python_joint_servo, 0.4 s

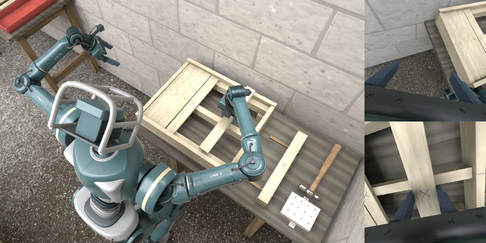R joints 102 44 -98 90 -79 85 46, 514 -208 178, 3 9 -100, 0 -100 -9, 46. L joints 83 92 -56 113 -76 79 -6, 420 390 303, 51 -28 -81, -49 -87 -1, 110. Torso joints 259. Base. Camera -117 -489 1287, 38 34 -86, 61 -79 -5
right.servo_j([1.778, 0.760, -1.707, 1.570, -1.384, 1.491, 0.800])
right.gripper.move(0.046)
left.servo_j([1.454, 1.603, -0.984, 1.973, -1.319, 1.382, -0.097])
left.gripper.move(0.110)
torso.move(0.259)
base.move(0.000, 0.000, 0.000)

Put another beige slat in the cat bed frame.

right.servo_j([1.745, 0.561, -1.670, 1.538, -1.389, 1.427, 0.953])
right.gripper.move(0.036)
left.servo_j([1.454, 1.603, -0.984, 1.973, -1.318, 1.381, -0.097])
